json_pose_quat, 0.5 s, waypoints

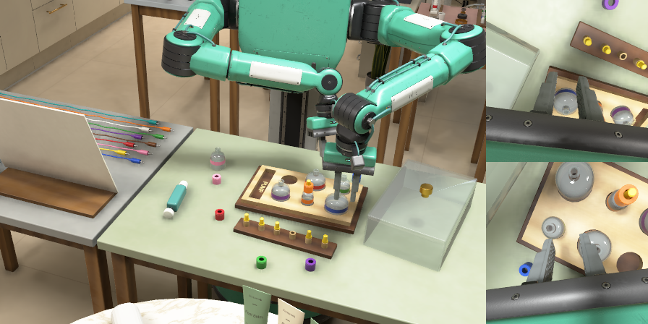R 502 174 105, 33 19 -92, 46 -89 -1, 32. L 702 215 146, 0 0 -100, 1 -100 0, 25. Base. Camera 1887 216 959, -83 -17 -53, -21 98 1
{"right": {"position": [0.502, 0.174, 0.105], "rotation": [0.052, -0.954, -0.230, -0.187], "gripper": 0.032}, "left": {"position": [0.702, 0.215, 0.146], "rotation": [0.001, 1.000, 0.005, 0.000], "gripper": 0.025}, "base": [0.000, 0.000, 0.000]}

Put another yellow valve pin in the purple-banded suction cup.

{"right": {"position": [0.465, -0.004, 0.106], "rotation": [0.036, -0.989, -0.111, -0.088]}, "left": {"position": [0.702, 0.057, 0.094], "rotation": [-0.002, 1.000, 0.009, 0.002]}}
